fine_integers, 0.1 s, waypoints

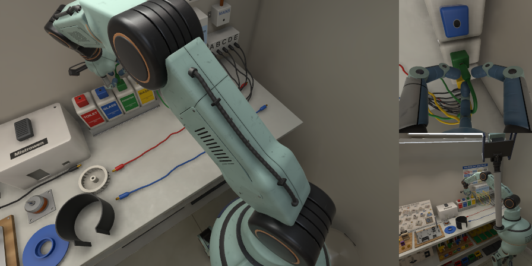R 663 140 199, 28 -23 -93, 78 -51 37, 22, tips 0 -17 131, 17 9 133, -17 10 132. Base. Head -32 58. Camera 28 174 695, 45 -28 -85, -53 -85 0
66262,14014,19941,24592,13107,2045,2169,0,-1746,13096,1738,933,13255,-1681,961,13238,0,0,0,-5567,10114

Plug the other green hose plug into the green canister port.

66331,13915,20822,26474,13906,919,2163,0,-1882,13239,1750,962,13251,-1678,954,13230,25,-7,6,-5499,10021
